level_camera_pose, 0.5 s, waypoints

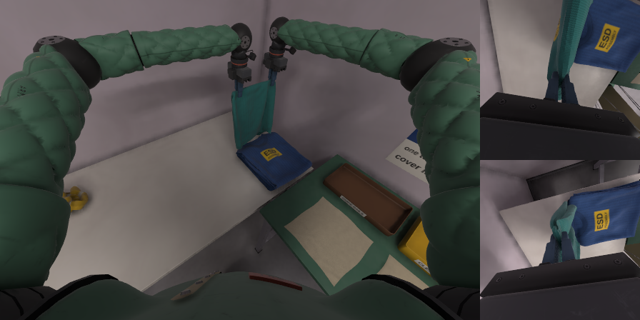R 159 361 828, -3 100 4, 57 5 -82, 8. L -6 361 714, -3 100 4, 58 5 -82, 8. Base. Head 0 49. Camera 723, 0 76 65, 100 0 0
R540590457497600504557505418008 L498590428497600504558505418008 B500500500 E500500

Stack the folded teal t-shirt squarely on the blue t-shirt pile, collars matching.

R566612420480593529554536423005 L525612391479593529553536423006 E500499
